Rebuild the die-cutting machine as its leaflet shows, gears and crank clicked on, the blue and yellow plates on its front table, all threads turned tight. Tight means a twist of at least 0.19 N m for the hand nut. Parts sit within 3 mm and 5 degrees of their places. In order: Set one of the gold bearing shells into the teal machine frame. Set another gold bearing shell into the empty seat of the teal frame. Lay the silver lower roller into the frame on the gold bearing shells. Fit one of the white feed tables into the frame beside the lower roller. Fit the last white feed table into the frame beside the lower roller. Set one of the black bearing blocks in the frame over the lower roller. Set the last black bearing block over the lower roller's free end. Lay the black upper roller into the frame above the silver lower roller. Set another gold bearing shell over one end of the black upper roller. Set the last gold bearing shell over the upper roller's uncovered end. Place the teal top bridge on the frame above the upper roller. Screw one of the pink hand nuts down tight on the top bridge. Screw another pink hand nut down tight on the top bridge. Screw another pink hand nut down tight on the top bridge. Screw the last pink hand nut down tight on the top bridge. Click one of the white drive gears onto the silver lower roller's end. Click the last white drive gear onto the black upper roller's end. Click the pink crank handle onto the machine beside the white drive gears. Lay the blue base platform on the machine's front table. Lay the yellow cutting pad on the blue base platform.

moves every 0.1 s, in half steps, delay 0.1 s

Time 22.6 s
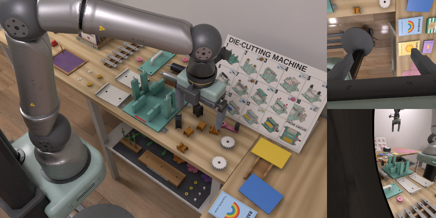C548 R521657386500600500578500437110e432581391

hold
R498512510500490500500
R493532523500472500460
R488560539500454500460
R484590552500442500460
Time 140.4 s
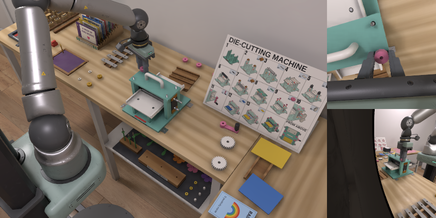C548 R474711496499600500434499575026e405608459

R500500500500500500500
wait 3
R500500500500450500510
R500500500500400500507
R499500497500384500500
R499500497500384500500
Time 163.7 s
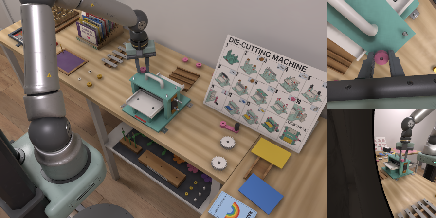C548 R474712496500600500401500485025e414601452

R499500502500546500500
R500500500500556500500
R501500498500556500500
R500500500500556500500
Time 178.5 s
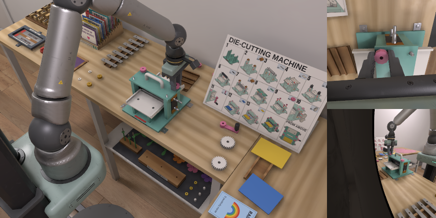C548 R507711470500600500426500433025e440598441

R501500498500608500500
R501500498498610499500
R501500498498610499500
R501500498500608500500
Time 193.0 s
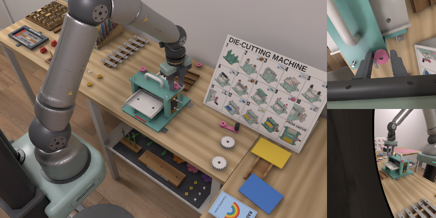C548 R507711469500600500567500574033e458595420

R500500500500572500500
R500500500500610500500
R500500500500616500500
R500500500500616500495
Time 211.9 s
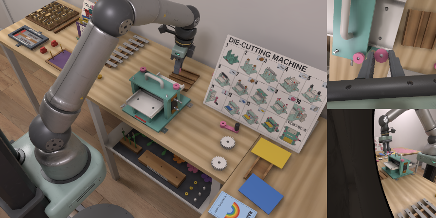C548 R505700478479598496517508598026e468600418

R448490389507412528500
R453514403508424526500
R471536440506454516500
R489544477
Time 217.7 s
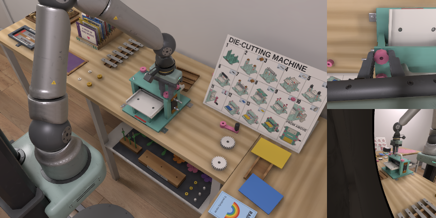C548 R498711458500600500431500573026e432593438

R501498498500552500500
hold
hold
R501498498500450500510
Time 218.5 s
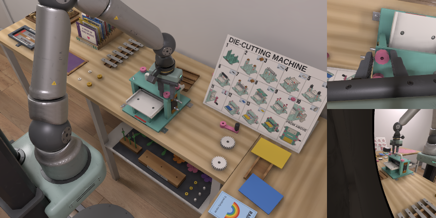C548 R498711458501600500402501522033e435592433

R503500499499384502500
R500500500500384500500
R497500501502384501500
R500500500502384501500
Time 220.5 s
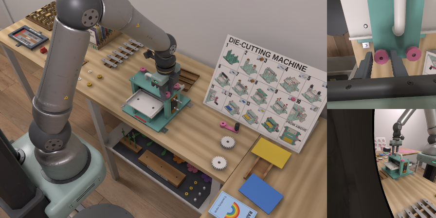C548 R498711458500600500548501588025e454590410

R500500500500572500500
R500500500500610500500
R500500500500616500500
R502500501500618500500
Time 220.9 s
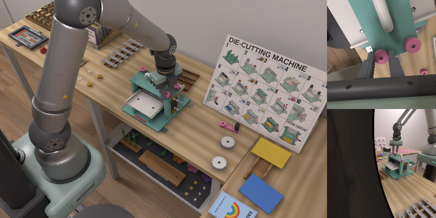C548 R498711458499600500593501537025e451589414

R502500501500618500500
R502500501498616499500
R502500501498616499500
R504500502500616500500
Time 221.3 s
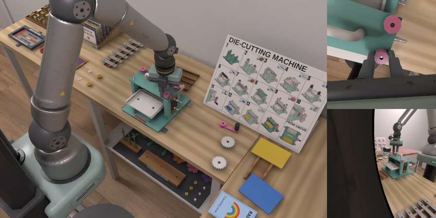C548 R497711458500600500587500450025e447589418

R504500502501616498500
R504500502501618498500
R504500500500618500500
R504500500500616500500
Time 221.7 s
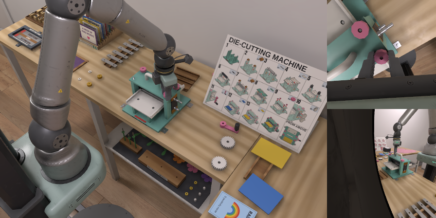C548 R497711458499600500515500401025e444589422

R504500500501616498500
R504500500498616499500
R504498497498616499500
R504498497499618497500
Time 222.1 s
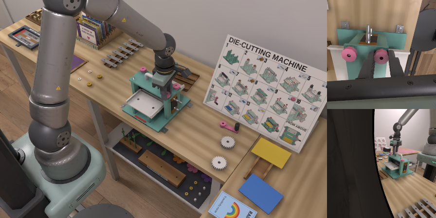C548 R497711459500600500433500426025e440590427

R504498497498618499500
R504498497500616500500
R502498496500616500500
R502498496498616499500
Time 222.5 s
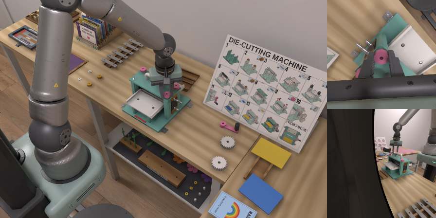C548 R498711459500600500400500506025e437591432

R502498496498618499500
R502498496498616499500
R501498498498608499500
R499498497500568500500
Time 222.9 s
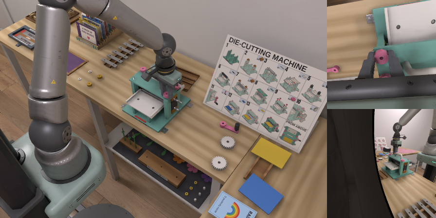C548 R498711458500600500441500581025e432594439

hold
hold
hold
R499498497499450502510
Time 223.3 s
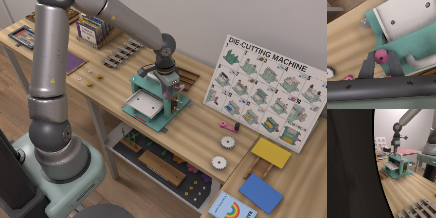C548 R498711458500600500449500586025e431594439

R499498497497400501509
R501498498498384499500
R499500502500382500500
R498502499500384500500
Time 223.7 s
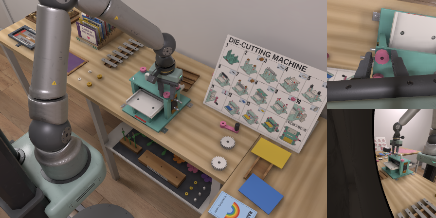C548 R498711458500600499402500521035e436592433

R500500500502384501500
R500500500500384500500
R500500500500384500500
R500500500499384502500
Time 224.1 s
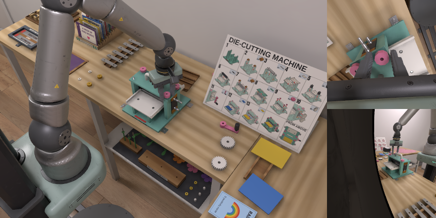C548 R498711458501600500422500437034e440590427

R503500499500384500500
R500500500500384500500
R498500499500384500500
R500500500500384500500
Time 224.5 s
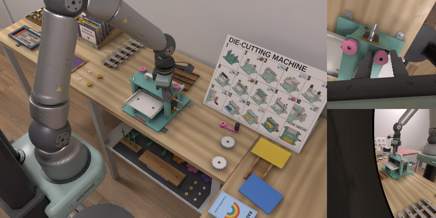C548 R498711458501600500501500400034e443589423

R500500500499384502500
R500500500499384502500
R502500501500384500500
R500500500500384500500
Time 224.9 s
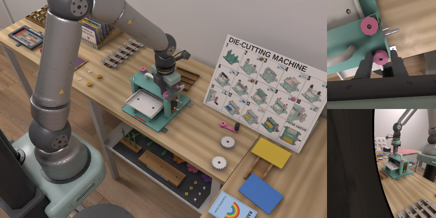C548 R498711458500600500578500438034e447589418

R500500500500384500500
R500502500500384500500
R500502500500384500500
R500500500500384500500
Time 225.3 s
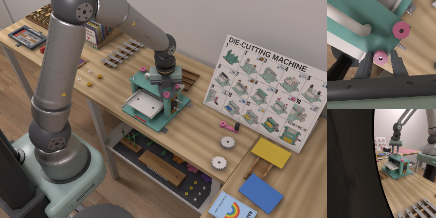C548 R498712458500600500597500523034e451589414

R500500500500384500500
R500500500500384500500
R500500500500400500488
R500500500500484500500
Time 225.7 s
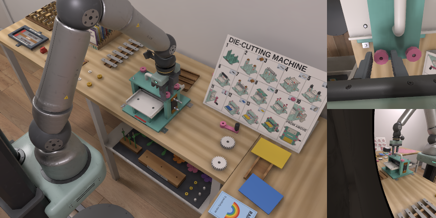C548 R498712458500600500548500588026e454590410

R500500500500572500500
R500500500500610500500
R500500500500616500494
R502500501500616500500
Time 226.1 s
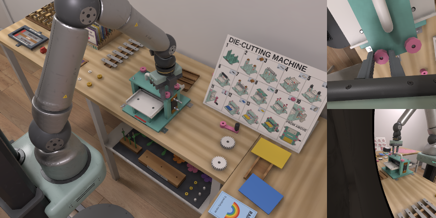C548 R498712458500600500593500537026e451589414

R502500501500616500500
R502500501500616500500
R502500501500618500500
R504500502500618500500
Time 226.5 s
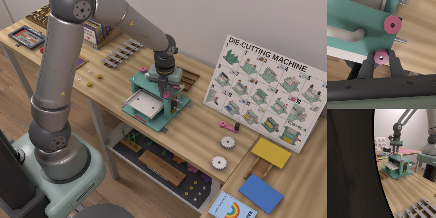C548 R498712458500600500587500450026e447589418

R504500502500616500500
R504500502500616500500
R504500500500616500500
R504500500501618498500
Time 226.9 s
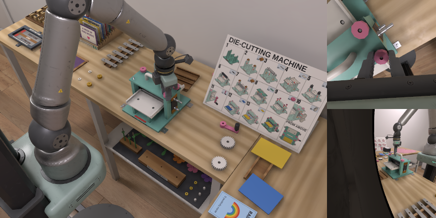C548 R497712458499600500516500401026e444589422

R504500500501618498500
R504500500500616500500
R504500497498616499500
R504500497498616499500
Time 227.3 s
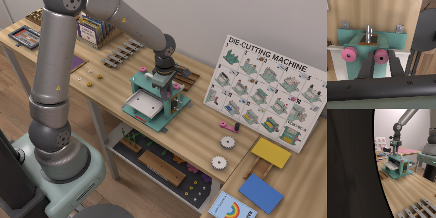C548 R497712459500600500433500426026e441590427

R504500497498618499500
R504500497498618499500
R502498496500616500500
R502498496500616500500
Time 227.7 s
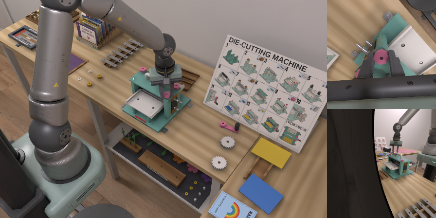C548 R498712459500600500400500507026e437591432

R502498496498616499500
R502498496497616501500
R501498498499610502500
R501498498500568500500
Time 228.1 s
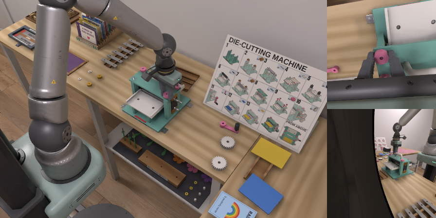C548 R498712458500600500441500581026e432594439

hold
hold
hold
R499498497500452500510
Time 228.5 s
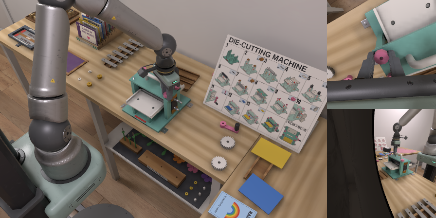C548 R498712458500600500449500586026e432594440

R499498497500402500507
R499500497500384500500
R499500502500382500500
R500500500500384500500
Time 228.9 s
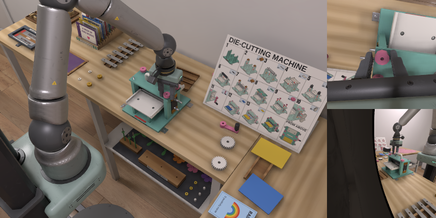C548 R498712458500600500402500521033e436592433

R500500500500384500500
R500500500500384500500
R500500500500384500500
R500500500502384501500
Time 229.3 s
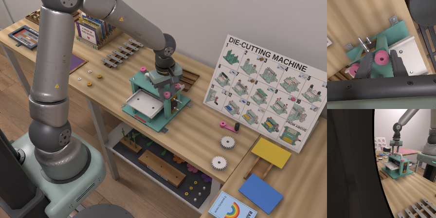C548 R498712458500600500422500437033e440590428

R500500500502384501500
R500500500500384500500
R500500500500384500500
R502500501500384500500
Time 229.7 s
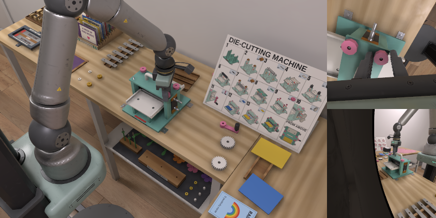C548 R498712458500600500500500400033e444590423

R501500498500384500500
R500500500500384500500
R500500500500384500500
R500500500500384500500
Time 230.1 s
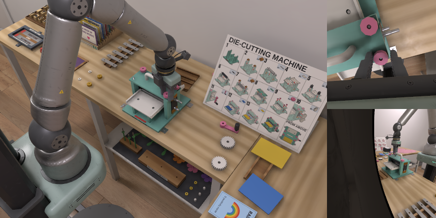C548 R498712458500600500578500438033e447589418

R500500500500384500500
R500502500500384500500
R500502500500384500500
R500500500500384500500
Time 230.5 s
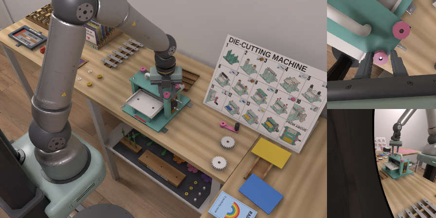C548 R498712458500600500597500522033e451590414

R500500500500384500500
R500500500500384500500
R500500500500400500488
R500500500500482500500
